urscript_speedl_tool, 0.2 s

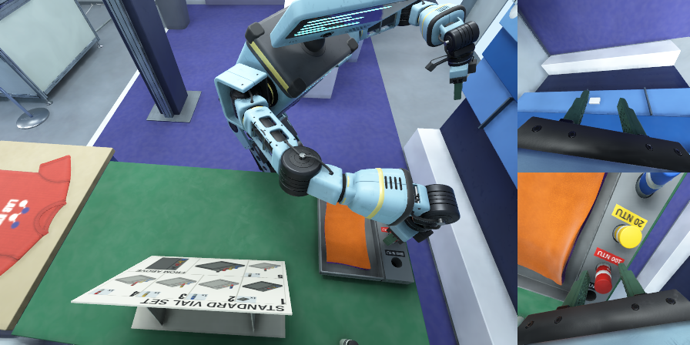R 371 697 230, 0 100 0, 85 0 52, 52. L 735 611 756, 42 88 -23, 48 0 88, 52. Base. Camera 760, -4 83 55, 100 4 0

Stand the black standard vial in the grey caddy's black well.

speedl(in_tool([0.000, 0.000, -0.014, 0.00, 0.00, 0.00]), a=5) # right
rq_move(135) # right
speedl(in_tool([0.000, 0.000, 0.000, 0.00, 0.00, 0.00]), a=5) # left
rq_move(135) # left
set_base([0.000, 0.000, 0.00])
